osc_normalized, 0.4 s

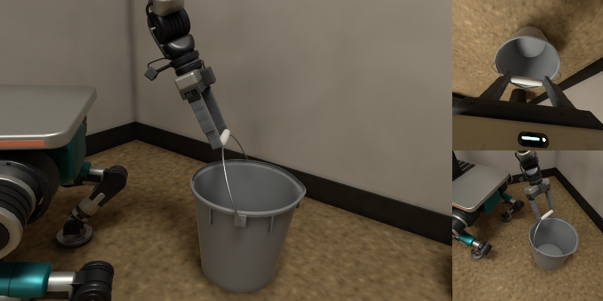R 562 37 380, 42 -15 -89, 34 94 0, 90. Camera 408 -691 653, 21 90 -38, 98 -21 6

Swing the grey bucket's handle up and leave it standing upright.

[0.231, -0.086, 0.043, -0.011, -0.025, 0.007, -0.31]
